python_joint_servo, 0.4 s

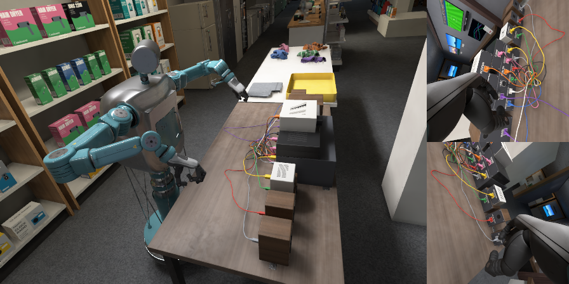R joints 65 92 -54 132 69 -60 14, 428 -371 229, 12 -24 -96, 89 46 0, 18, tips 17 24 107, 17 70 108, 7 44 74. L joints 86 77 -65 132 66 -73 15, 457 312 269, 22 31 -93, -82 57 0, 9, tips 17 -30 107, 18 -64 108, 6 -44 74. Torso joints 303. Base. Camera 801 -970 830, -34 78 -52, 94 33 -12
right.servo_j([1.137, 1.598, -0.943, 2.300, 1.204, -1.043, 0.249])
right.gripper.move(0.018)
right.move_thumb(0.017, 0.024, 0.107)
right.move_index(0.017, 0.070, 0.108)
right.move_middle(0.007, 0.044, 0.074)
left.servo_j([1.498, 1.349, -1.138, 2.310, 1.152, -1.267, 0.257])
left.gripper.move(0.009)
left.move_thumb(0.017, -0.030, 0.107)
left.move_index(0.018, -0.064, 0.108)
left.move_middle(0.006, -0.044, 0.074)
torso.move(0.303)
base.move(0.000, 0.000, 0.000)

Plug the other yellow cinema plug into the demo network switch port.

right.servo_j([1.138, 1.592, -0.943, 2.296, 1.205, -1.047, 0.245])
right.move_thumb(0.017, 0.024, 0.106)
right.move_middle(0.007, 0.044, 0.075)
left.servo_j([1.381, 1.604, -1.174, 2.294, 1.214, -1.058, 0.232])
left.move_thumb(0.017, -0.029, 0.107)
left.move_middle(0.006, -0.044, 0.073)
